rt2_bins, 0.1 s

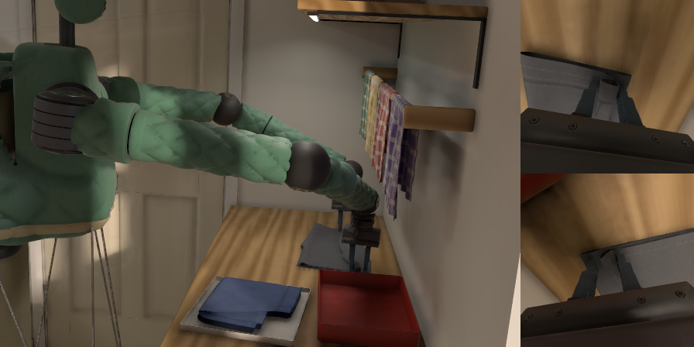R 906 38 826, 0 0 -100, -89 45 0, 32. L 981 388 825, 0 0 -100, 89 -46 0, 31. Base. Camera 251 -1641 1529, 19 95 -23, 98 -18 5

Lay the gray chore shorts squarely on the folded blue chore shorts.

0 131 127 128 128 128 128 175 131 127 128 128 128 128 177 128 128 128
